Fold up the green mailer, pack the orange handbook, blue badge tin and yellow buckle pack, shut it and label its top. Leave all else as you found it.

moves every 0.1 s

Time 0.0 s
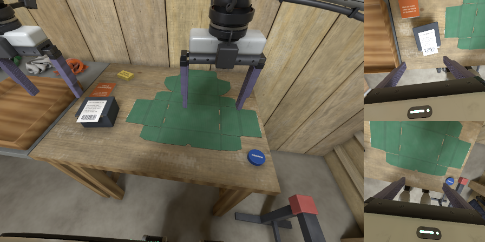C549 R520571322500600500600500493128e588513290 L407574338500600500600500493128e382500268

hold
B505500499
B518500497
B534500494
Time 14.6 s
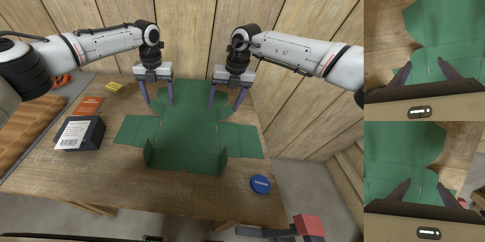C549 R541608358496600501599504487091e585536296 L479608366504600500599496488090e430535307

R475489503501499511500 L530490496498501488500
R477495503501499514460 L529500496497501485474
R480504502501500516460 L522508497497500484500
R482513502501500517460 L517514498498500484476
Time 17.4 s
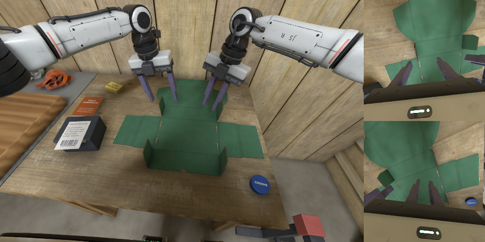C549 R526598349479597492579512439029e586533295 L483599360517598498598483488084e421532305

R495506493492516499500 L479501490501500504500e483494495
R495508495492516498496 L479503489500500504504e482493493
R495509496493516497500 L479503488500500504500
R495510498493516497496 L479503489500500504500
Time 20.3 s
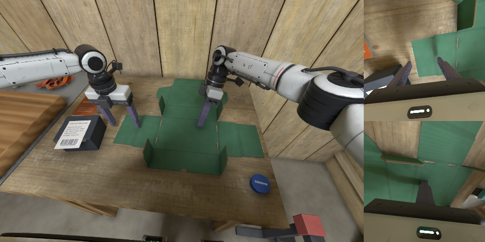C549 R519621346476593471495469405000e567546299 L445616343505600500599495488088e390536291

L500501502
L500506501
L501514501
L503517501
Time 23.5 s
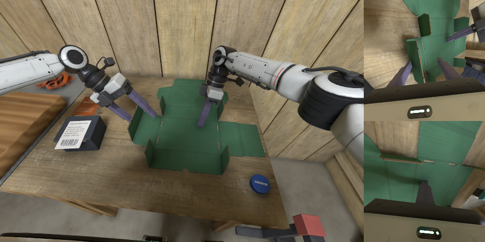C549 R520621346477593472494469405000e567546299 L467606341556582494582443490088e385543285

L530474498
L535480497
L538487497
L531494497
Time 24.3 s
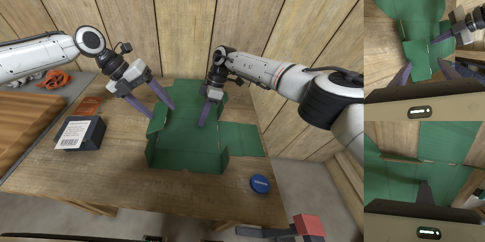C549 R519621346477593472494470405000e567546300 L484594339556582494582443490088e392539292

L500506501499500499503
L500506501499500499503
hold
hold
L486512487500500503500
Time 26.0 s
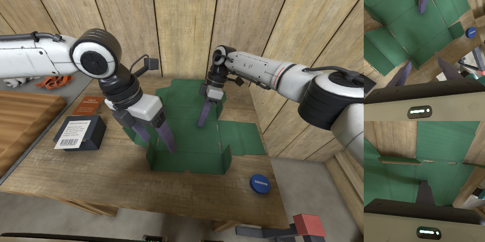C549 R519621346477593471494469405000e567546299 L486595307524597498582478446091e396528294

L520505496505517503500
L519507497504517504500
L519508497504518504500
L520509498503518504500
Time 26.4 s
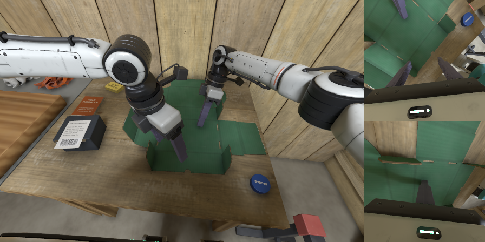C549 R519621346477593471494469405000e567546299 L493597305519598499568486428091e407527300

L520510499503517504500
L519511500504517504500
L519511501504518503500
L519512500503518503500
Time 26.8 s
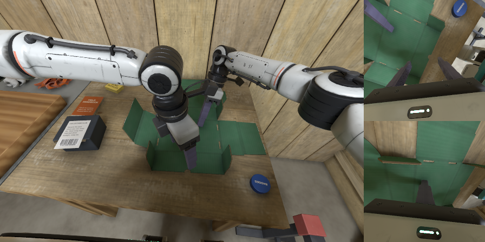C549 R519621346477593471494469405000e567546299 L503601304512599501544495410091e419528305

L518512500503518504500
L516513501503517504500
L514515501503517504500e522502504
L510518501503518504500e519503503
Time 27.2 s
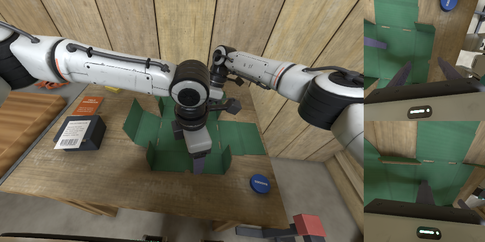C549 R519621346477593471494469405000e567546299 L509606304507600503522501402091e431529307

L507519501502518504500e517505502
L503521501502518504500
L501520501502516504500
L500513502501510502500
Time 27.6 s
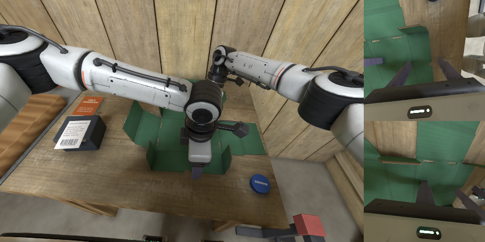C549 R519621346477593471494469405000e567546299 L511614303502600505494505400091e438532308

hold
hold
hold
L506510505500497500500
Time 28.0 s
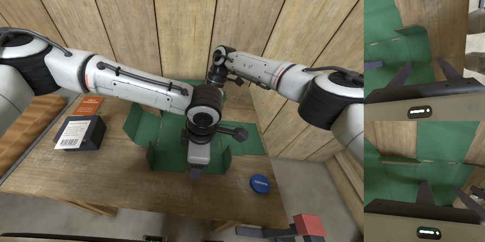C549 R519621346477593471494469405000e567546299 L512616303501600506488506401091e438533308

L510517508500495500500
L508516509499496501500
L503509512
L501504518
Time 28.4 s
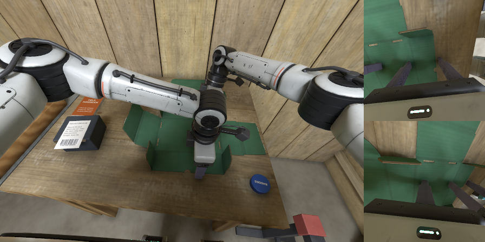C549 R519621346477593471494469405000e567546299 L515622307500600505493505400091e442537308

L501501522
L501496518501499499497
L500488515503499499500
L501481513
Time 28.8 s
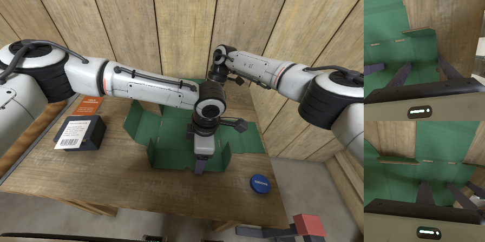C549 R519621347477593473494471405000e567546299 L515620310500600502493502400092e442536308

L501479511e498483499
L500488504
L500499494
L499508487
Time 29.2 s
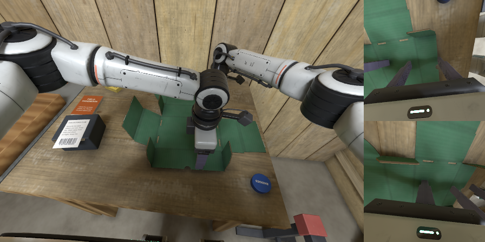C549 R519620347477593473494471405000e568545299 L515614310500600505494505400089e441531308

L499514485
L500516493
L500516503
L500511513
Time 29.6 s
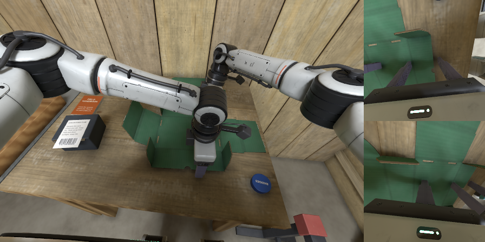C549 R519620347476593473494471404000e568545299 L515619306500600506494506400089e442534308

L501503519
L501492519505500500500
L501482513510500499500
L501474517513499495500
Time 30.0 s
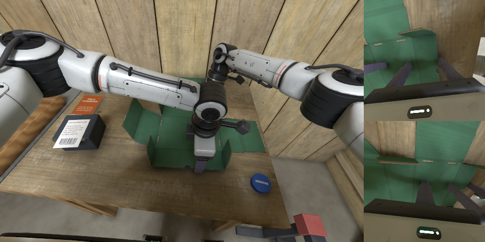C549 R519620347476593473494471404000e568545299 L515617310501600510493510401091e441533308

L501474520511499491500
L501480524505499490500e475488498
L501488525500499490500e476496498
L501492526498500491500e475503498
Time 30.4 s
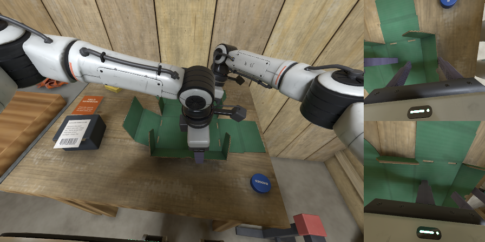C549 R519620348476594474494472404000e568545300 L515609315513598514495515401090e432529308

L500495522496500491480
L500498512495500492500
L500502503494501493460
L500504499493502493500
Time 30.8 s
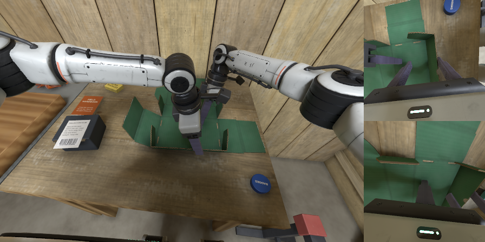C549 R519620347476593473494471404000e568545299 L515608319525597505495506400075e425533307

L499506499493502494460
L499511495496501497464
L499514491
L499510494
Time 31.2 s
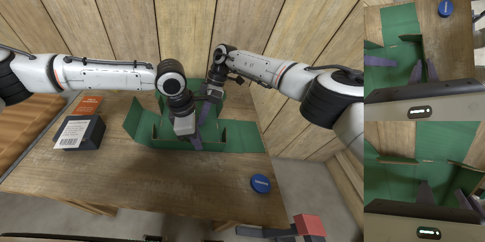C549 R519620347476593473494471404000e568545299 L515611316530595498493500400018e421538306

L500505499
L500502501
L500501501500500499482
L500501502
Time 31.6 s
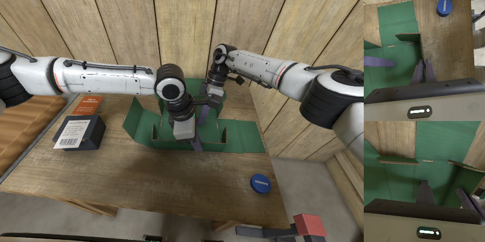C549 R519620347476593473494471405000e568545299 L515612316531595500494502400003e420538306

hold
hold
hold
hold
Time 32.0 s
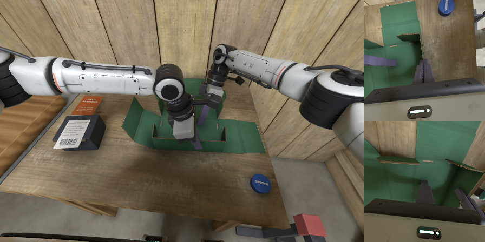C549 R519620347476593473494471405000e568545299 L515612316531595500494502400002e420538306

R498496498499498500539 L500504498
R498478502500496500540 L500506498
R503465509502496498540 L500508498
R513464515505498496540 L500511497
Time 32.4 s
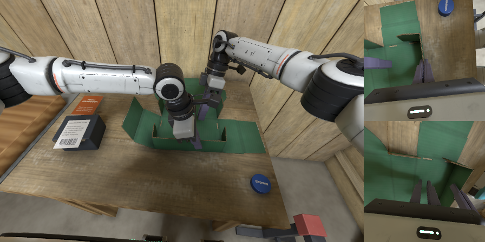C549 R519612348479594473498472404016e566541299 L515612316531595500494502400002e420538306

R523473519509500493540 L500513497
R531479522512501491540 L500515497
R534481523513501490528 L500516497
R534485523512501490512
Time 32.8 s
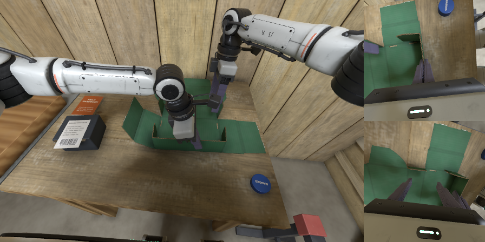C549 R531601357491599489494488401085e573531299 L515612316531595500494502400002e421538306

R528498519510501492500
R519513514507501495500
R510527508504500497500
R504535502501500499500
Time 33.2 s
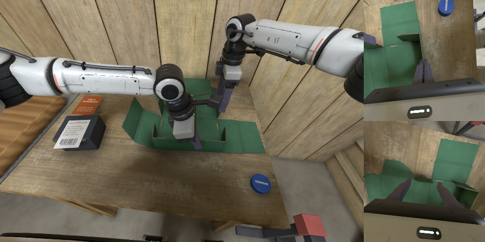C549 R540607362500600500493500400089e577531298 L515612316531595500494502400002e420538306

R500526494
R499510489
R499501488
R499499488
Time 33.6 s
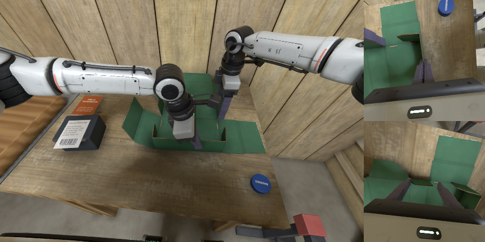C549 R540611359500600502493502400090e582533297 L515612316531595500494502400002e420538306

R499496486
R499493483497500500489
R499491482497500500500
R498492479496500500485
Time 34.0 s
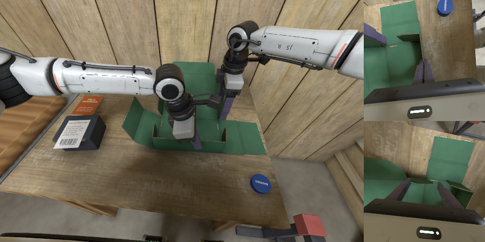C549 R540606354500600503492503400091e586529295 L515612316531595499493502400002e420538306

R498494476494500500500e508492496
R498497473492499500500e506494497
R499501472492499501500e507496497
R499505471492500501500e508501497
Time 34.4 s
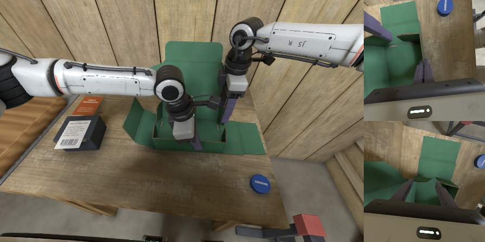C549 R539603345499600498493498400077e591526293 L515613316531595499493502400002e421539306

R499508473492500500500e507503497
R499511476493500500500
R500512482
R501512487
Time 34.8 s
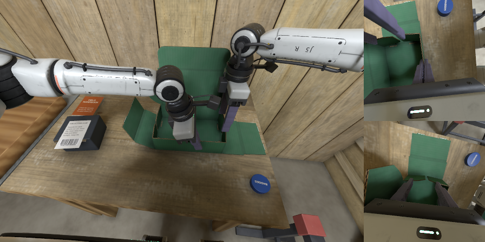C549 R538604336500600495493495400076e594526292 L515613316531595500493502400002e421539306

R501513493501500500500
R501514497505500499500
R501514497
R501514497499500500500
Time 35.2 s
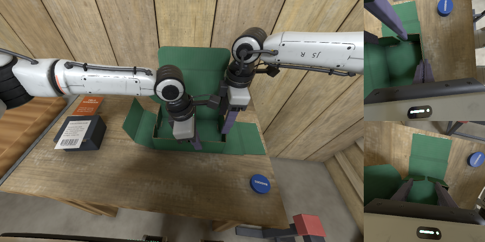C549 R538605336500600502493502400075e597526290 L515613316531595499493501400002e421539306

R501514497498500500500
hold
hold
L500509498
L500503498498499501522
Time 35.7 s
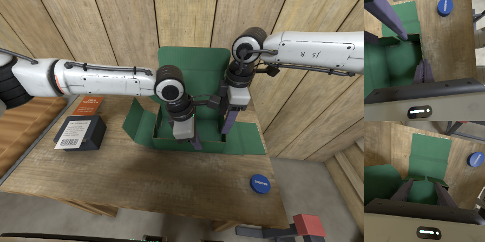C549 R538604336500600501493501400075e597526290 L515613316531595499493502400002e421539306

L500501498
hold
hold
hold
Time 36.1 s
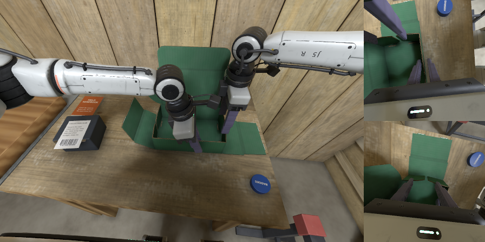C549 R538604335500600501493501400075e597525290 L515613315531595498493500400021e421539306

hold
L499497501500500500504
L494480502
L486463502499499500505
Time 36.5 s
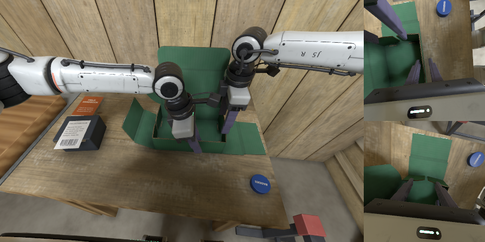C549 R538604335500600501493501400075e597525290 L514609315531595498493500400028e419537305

L477463500498495499500e474481491
L469473497496491498505e465485486
L463482496494487498500
L460488495493485498505
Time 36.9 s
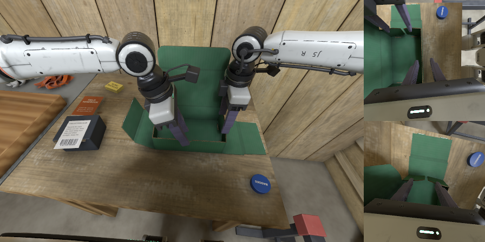C549 R538604335500600501493501400075e597525290 L501596314534594498506496400038e405531300

L459491495493484498500
L458493496493484497505
L458494497493484497500
L458496499493484498506
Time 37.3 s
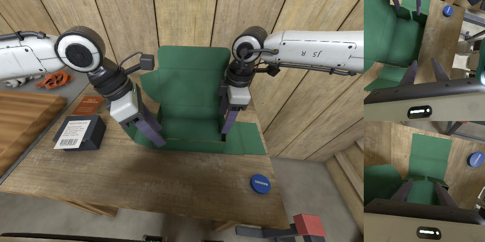C549 R538604335500600501493501400075e597525290 L483592312539592498530485406048e387532287

L459498502492484498500e470501467
L458501505491484498505e473502467
L458503508491485498500e477505469
L458504509491485498505e481506471
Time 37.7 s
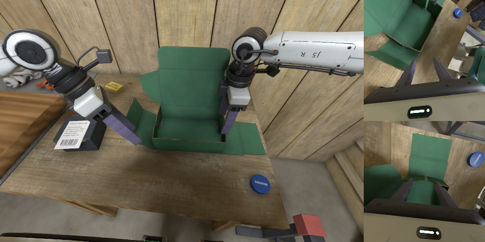C549 R538605335500600501493501400075e597526290 L464592313543590496550473418059e374534272

L458505510492485498500e484505472
L458505511492484498505e487504474
L461505514492484498500e491502480
L467505517492485498500
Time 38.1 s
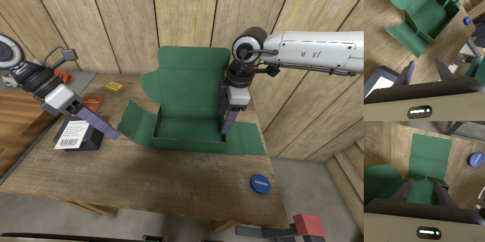C549 R538604336500600501493501400075e597525290 L446593318548588496566461436069e369536261

L477505524491485498500
L486505531491485498500
L495505538491485498500
L500507542491485498500
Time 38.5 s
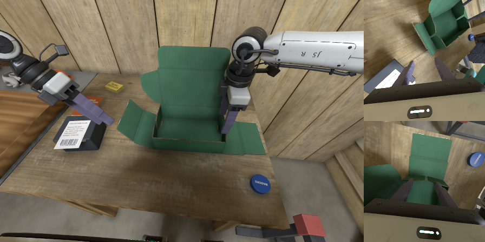C549 R538604336500600502493502400075e597525290 L439595331552585496577451459069e371536267

L503509542491485498500
L503512539491485498500
L502522533490485498500e518507524
L500529526491486498500e515508518
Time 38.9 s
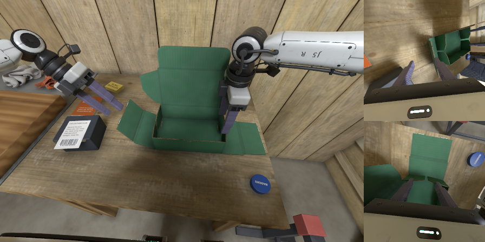C549 R538604335500600502493502400075e597525290 L440601347556583495581444484069e379539279

L500521515495491499500
L500508506
L501502502
hold
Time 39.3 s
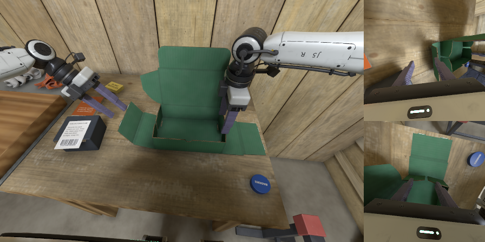C549 R538605336500600502492502400075e597525290 L440606350557582495581442493069e382541282

hold
L519501495
L538501488
L547502483
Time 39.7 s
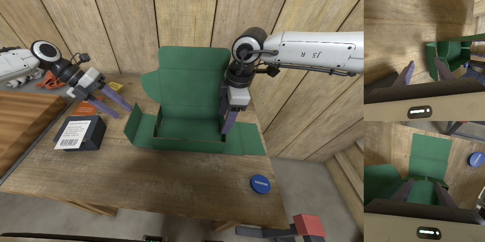C549 R538605335500600502492502400075e597525290 L448606348557582496582443493069e382541282

L547503483e504496505
L546503483
L544502485499501500497
L538500491
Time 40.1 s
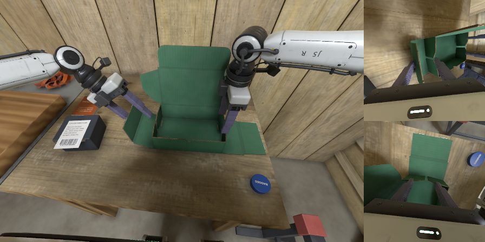C549 R538604336500600502493502400075e597525290 L466606341556582496582443493070e384539284

R501514497 L535500494500500499500
L534502495502499499500
L527503498505497502500
L523504498507496505486
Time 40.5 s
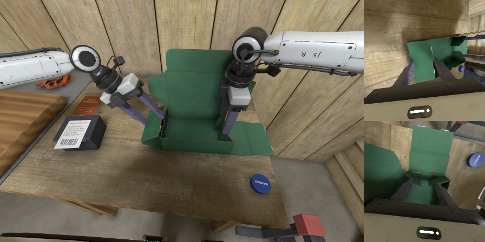C549 R539605335501600501492501400076e597525290 L477604340552585501585448493068e388537288

L520508497509496508480e510486508
L517512496510496510500
L513515496509497510496
L511519496509497510500
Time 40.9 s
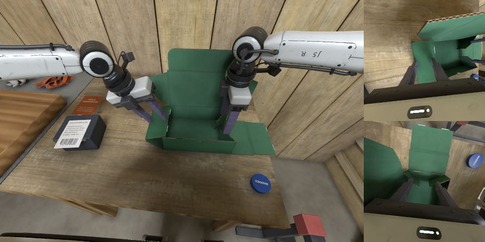C549 R539604335502600501492501400077e597525290 L479603340533592519594468492047e392528291

L510522496510498510494
L510525495510499509500
L506532495509499512500
L505539495508499513500
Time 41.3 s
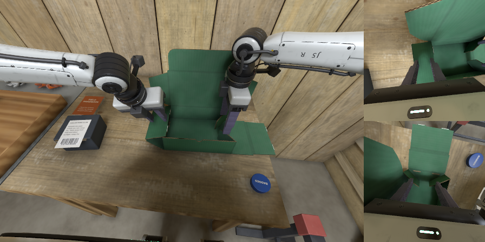C549 R539604336502600501492502400076e597526291 L480603340517590540598485492038e399523296

R502503504499500500500 L501503504499500500500
hold
hold
L501504500
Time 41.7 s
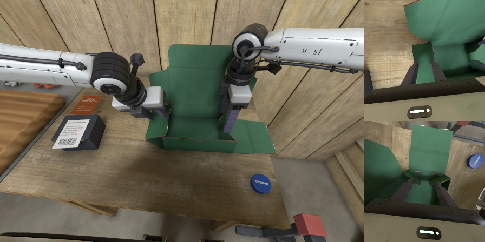C549 R539603335502600501492501400076e597524289 L480602339519590540598483492040e398523293

R499505499 L500504500
R499505500
R500505499 L498504500497500500529
R504505499 L497501499491501497500
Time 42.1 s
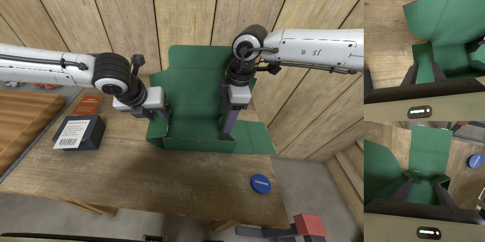C549 R539604336502600501492501400076e596525289 L480602340519590538598483492041e397523294

R509505498499499501500 L495498498486501493500
R514506497 L493497499487502492500
R515508497498499501500 L492499500490502492500
R515509497 L492501501492502492500
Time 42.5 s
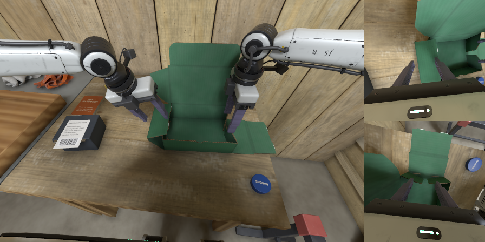C549 R543603335500600501493501400075e601525287 L477601339530593521596471494069e392526290

R513511497 L492503501493502493500
R509513497498500500500 L493504501493503493500
R505516498 L495505500493503493500
R503518498 L496505500493502493500
